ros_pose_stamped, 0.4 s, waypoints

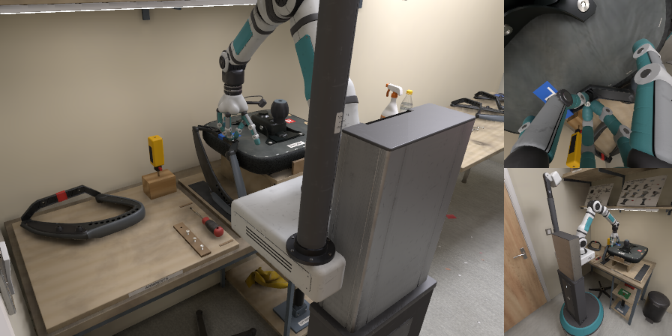R 587 -75 277, 0 0 -100, -1 100 0, 7, tips 0 -12 146, 97 -31 140, 6 10 146, -7 9 146, -98 -32 141. Base. Camera -438 608 791, 71 -53 -46, -59 -81 2
pose: {position: {x: 0.5874, y: -0.0747, z: 0.2768}, orientation: {x: -0.004, y: 1.000, z: 0.001, w: 0.001}}
gripper: {position: 0.0074}
thumb: {thumb_x: 0.0000, thumb_y: -0.0117, thumb_z: 0.1464}
index: {index_x: 0.0975, index_y: -0.0314, index_z: 0.1405}
middle: {middle_x: 0.0063, middle_y: 0.0096, middle_z: 0.1460}
ring: {ring_x: -0.0074, ring_y: 0.0093, ring_z: 0.1461}
little: {little_x: -0.0980, little_y: -0.0321, little_z: 0.1405}
base: {forward: 0.0000, left: 0.0000, turn_left: 0.000}

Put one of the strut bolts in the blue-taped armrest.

pose: {position: {x: 0.5875, y: -0.0746, z: 0.2721}, orientation: {x: -0.004, y: 1.000, z: 0.001, w: 0.001}}
gripper: {position: 0.0000}
thumb: {thumb_x: 0.0000, thumb_y: -0.0083, thumb_z: 0.1441}
index: {index_x: 0.0972, index_y: -0.0312, index_z: 0.1406}
middle: {middle_x: 0.0043, middle_y: 0.0076, middle_z: 0.1445}
ring: {ring_x: -0.0049, ring_y: 0.0060, ring_z: 0.1442}
little: {little_x: -0.0979, little_y: -0.0321, little_z: 0.1406}
base: {forward: 0.0000, left: -0.0001, turn_left: 0.000}
